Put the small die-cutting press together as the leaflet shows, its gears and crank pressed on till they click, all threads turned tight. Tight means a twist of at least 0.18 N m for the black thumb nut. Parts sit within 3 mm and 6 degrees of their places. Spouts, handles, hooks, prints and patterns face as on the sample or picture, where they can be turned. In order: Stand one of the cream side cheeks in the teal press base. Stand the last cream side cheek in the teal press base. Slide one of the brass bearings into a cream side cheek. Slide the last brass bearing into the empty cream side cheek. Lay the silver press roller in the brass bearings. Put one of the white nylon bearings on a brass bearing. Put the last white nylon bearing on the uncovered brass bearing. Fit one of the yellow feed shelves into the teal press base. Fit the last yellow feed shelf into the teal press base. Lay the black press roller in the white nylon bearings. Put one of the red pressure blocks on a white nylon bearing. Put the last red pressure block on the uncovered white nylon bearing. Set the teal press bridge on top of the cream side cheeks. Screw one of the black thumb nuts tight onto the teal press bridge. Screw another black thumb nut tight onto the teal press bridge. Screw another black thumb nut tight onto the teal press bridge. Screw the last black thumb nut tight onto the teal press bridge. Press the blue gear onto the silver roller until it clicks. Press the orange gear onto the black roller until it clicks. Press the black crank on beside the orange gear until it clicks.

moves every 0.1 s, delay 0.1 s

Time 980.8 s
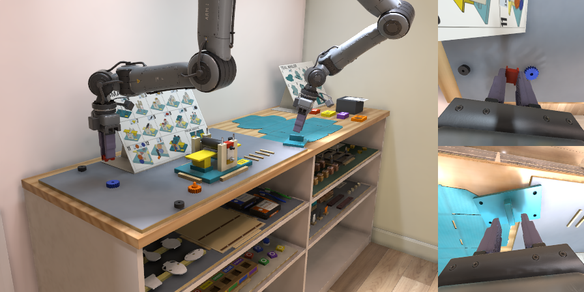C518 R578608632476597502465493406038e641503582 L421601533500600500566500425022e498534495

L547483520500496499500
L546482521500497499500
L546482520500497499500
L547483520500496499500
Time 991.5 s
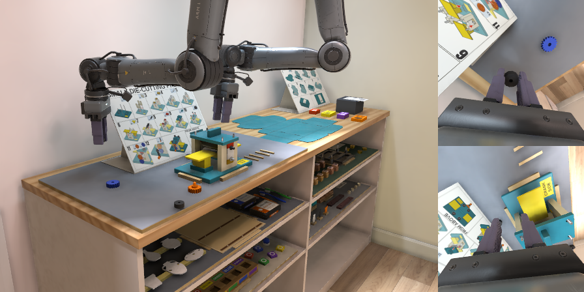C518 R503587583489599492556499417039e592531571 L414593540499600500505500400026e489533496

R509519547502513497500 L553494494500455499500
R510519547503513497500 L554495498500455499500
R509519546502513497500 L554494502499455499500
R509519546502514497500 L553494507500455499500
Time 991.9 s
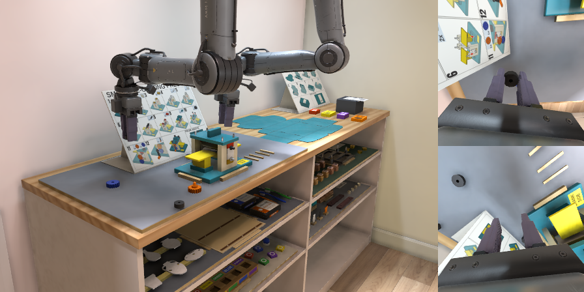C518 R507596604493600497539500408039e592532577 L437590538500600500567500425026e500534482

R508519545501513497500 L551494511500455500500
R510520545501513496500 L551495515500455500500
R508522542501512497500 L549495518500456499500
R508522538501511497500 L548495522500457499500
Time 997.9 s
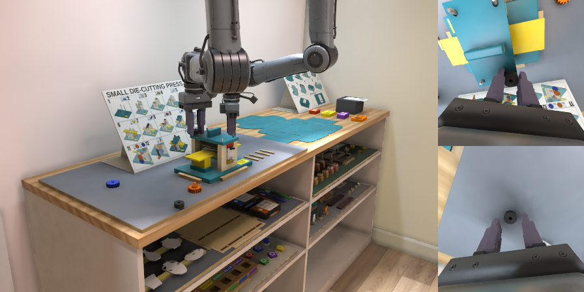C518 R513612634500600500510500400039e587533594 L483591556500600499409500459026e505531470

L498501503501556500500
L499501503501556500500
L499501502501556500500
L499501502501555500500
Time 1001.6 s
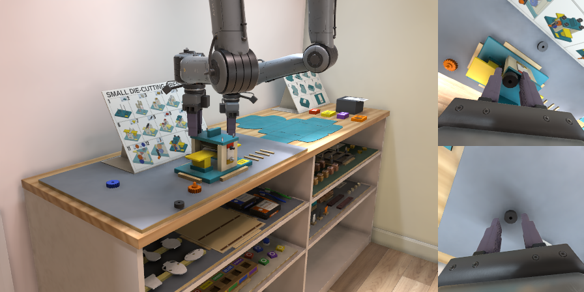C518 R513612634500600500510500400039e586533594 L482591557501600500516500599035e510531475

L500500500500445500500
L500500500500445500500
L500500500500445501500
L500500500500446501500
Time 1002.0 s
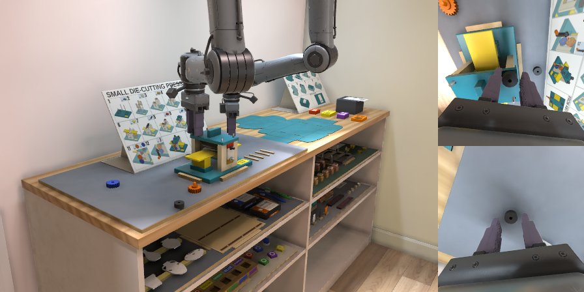C518 R513612634500600500510500400039e587533594 L482591557501600500437501578035e507531471

L500500500500446500500
L500500501500445500500
L500500500500445500500
L499500500500445500500
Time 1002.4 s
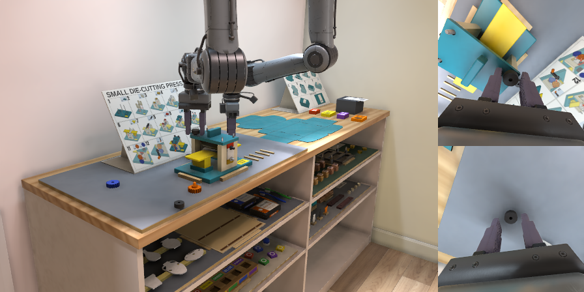C518 R513612634500600500510500400039e587533594 L482591557500600500400500505035e504531469

L500500500500445500500e489502502
L500500500500445500500
L500500500500445500500
L500500500500445500500
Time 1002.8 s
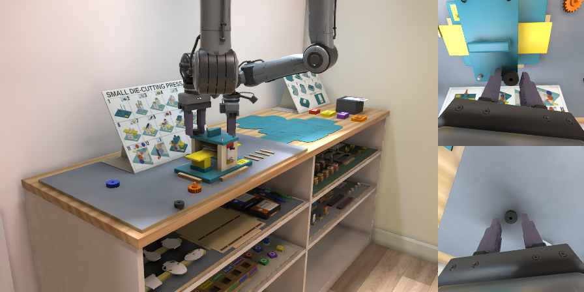C518 R513612634500600500510500400039e586533594 L482591557500600500422500437035e500531470

L500500500500446500500
L500500500500446500500
L500500500500445500500
L500500500500445500500
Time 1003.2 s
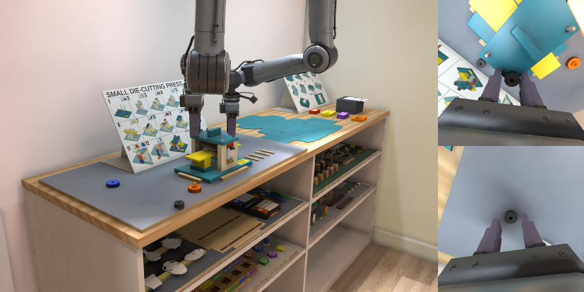C518 R513612634500600500510500400039e586533594 L482591557500600500505500400035e496532472

L500500500499445500500
L500500500499445500500
L499500500500445500500e495500506
L500500499500449500500e501500502
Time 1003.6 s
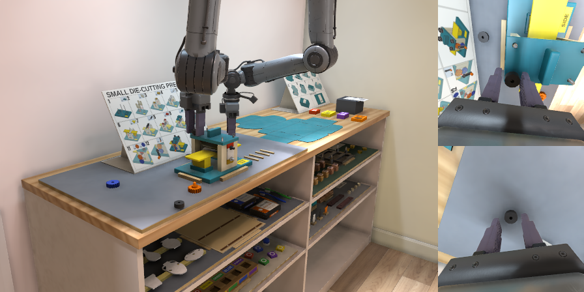C518 R513612634500600500510500400039e587533594 L482591557500600500578500437035e490532477

L501500500500469500500
L500500500500489500500
hold
L500500500
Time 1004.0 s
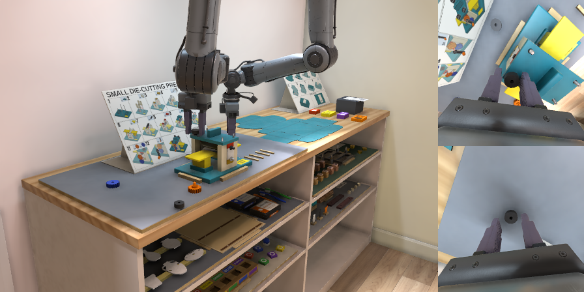C518 R513612634500600500510500400039e587533594 L482591557500600500596500472035e490532477

L500500500500501500465
hold
L500500500
hold
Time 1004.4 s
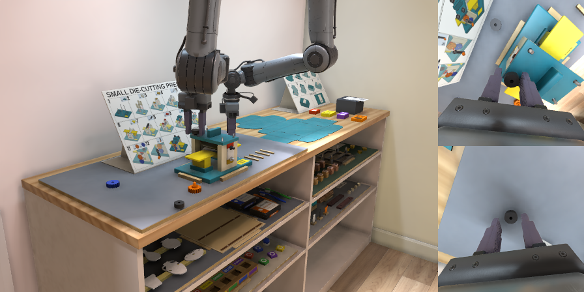C518 R513612634500600500510500400039e587533594 L482591557500600500596500471033e490532477

hold
hold
L498500501500504500500
L498500501500523500500
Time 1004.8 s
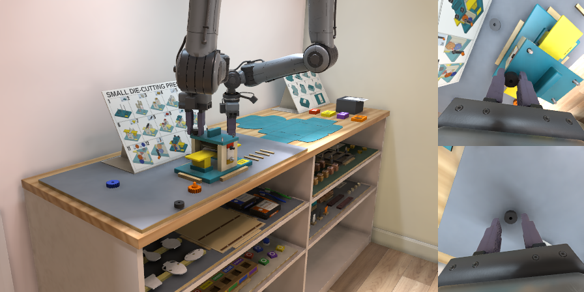C518 R513612634500600500510500400039e587533594 L483591557501600500595499470026e490532477

L498500501501544500500
L498500501501553500500
L498500501500555500500
L498500501500556501500
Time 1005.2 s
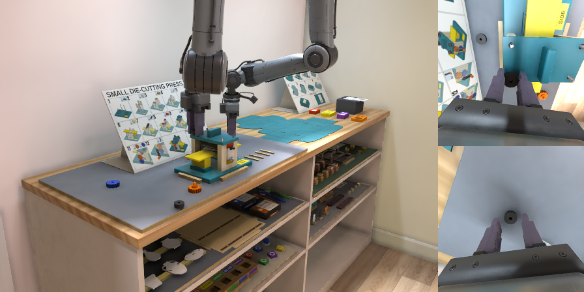C518 R513612634500600500510500400039e587533594 L483591557501600500567499426026e494532474

L498500501501556501500
L498500501501556500500
L498500502501556500500
L498500502501556500500
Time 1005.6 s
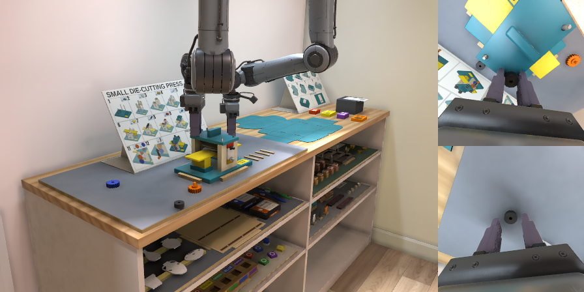C518 R513612634500600500510500400039e587533594 L483591557500600499490499401026e498531471

L498500502501556500500
L498500502501556500500
L498500502501556500500
L498500502501556500500
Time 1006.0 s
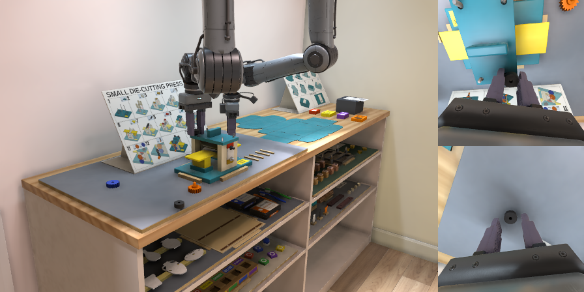C518 R513612634500600500510500400039e587533594 L483591556500600499413500450026e502531469

L498500502501556500500
L498500502501556500500
L499500502501556500500
L499500502501556500500
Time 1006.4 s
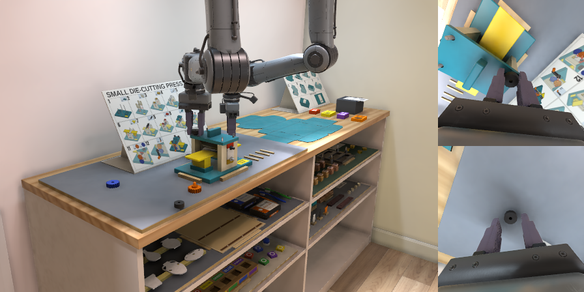C518 R513612634500600500510500400039e587533594 L483591556500600499405500531026e505531470

L499500502501556500500
L499500502501556499500
L499500502500556499500
L499500502500556500500
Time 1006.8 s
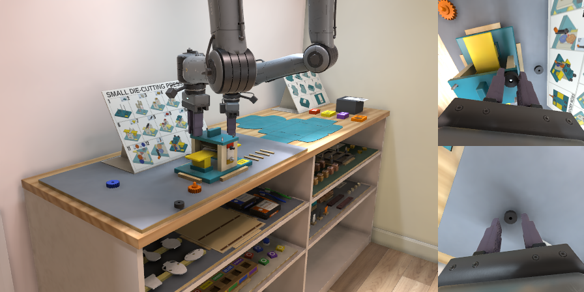C518 R513612634500600500510500400039e587533594 L482591557500600500460500592026e508531472

L499500502500555500500
L499500502500555500500
L499500501501556500500
L499500501501556500500
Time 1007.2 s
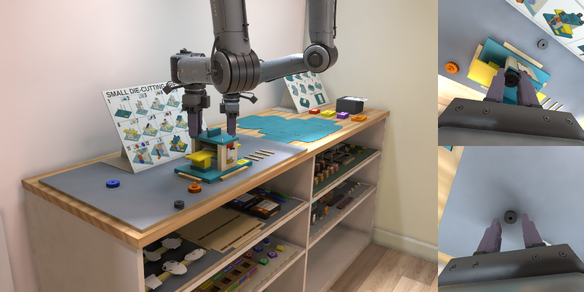C518 R513612634500600500510500400039e587533594 L482591557500600500541500591026e510532477

L499500501500556500500
L499500501500556500500e503501511
L499500501501556500500e501501504
L499500501501556500500e501501504
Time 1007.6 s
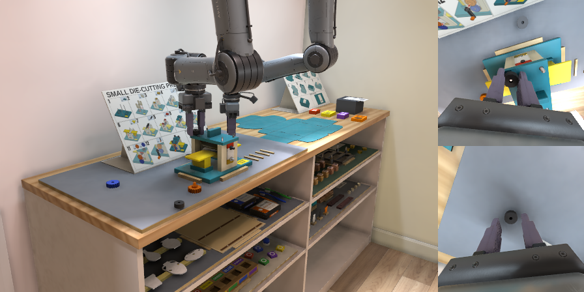C518 R513612634500600500510500400039e587533594 L483591557500600500595500531026e512532482

L499500501500552500500e501501504
L499500501500533500500
hold
hold
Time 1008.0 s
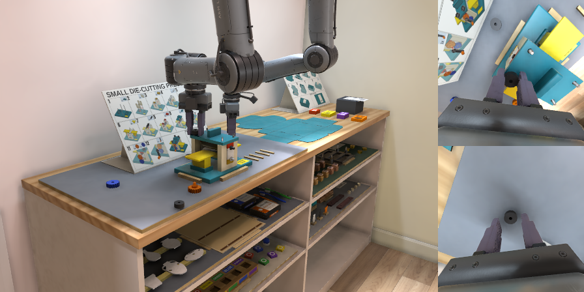C518 R513612634500600500510500400039e586533594 L483591557500600500596500472026e513532483

hold
L498500501500501500510
L498500501500501500509
hold
hold
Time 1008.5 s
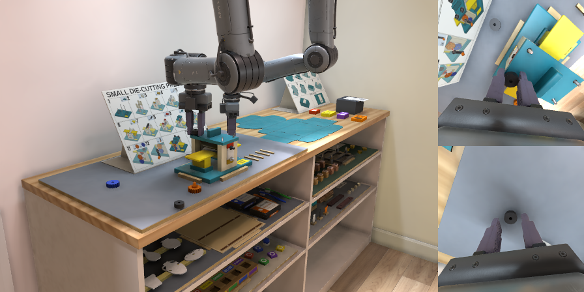C518 R513612634500600500510500400039e586533594 L483591557500600500596500471026e513532484

hold
hold
L501500499500488500500
L501500500500466500500
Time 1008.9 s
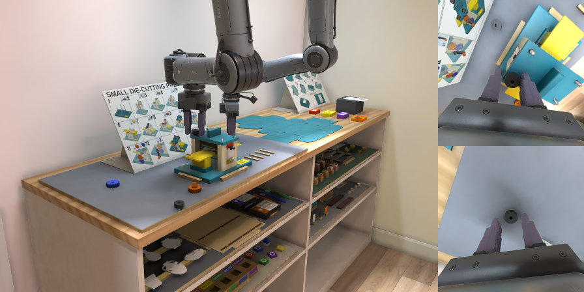C518 R513612634500600500510500400039e586533594 L482591557500600500596500471035e513532484

L500500500500452500500
L500500500500448500500
L500500499500448500500
L500500500501448500500
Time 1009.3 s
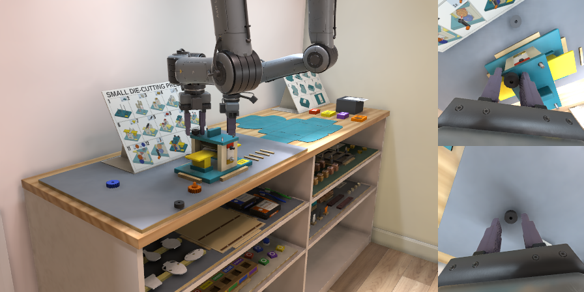C518 R513612634500600500510500400039e586533594 L482591557500600499597500523035e511532479

L500500500500447500500
L500500500500447500500
L501500500500448500500
L500500500500448500500
